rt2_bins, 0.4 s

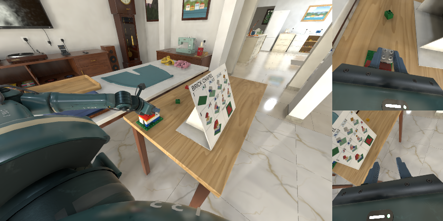R 493 -283 1117, 66 38 -65, 50 -87 -1, 45. L 446 404 837, 78 -5 -62, -7 -100 0, 30. Base. Head 38 37. Camera 98 54 1200, 62 49 -61, 62 -79 0

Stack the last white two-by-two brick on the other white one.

0 128 128 128 128 128 128 150 127 128 122 128 128 128 212 128 128 128 128 128
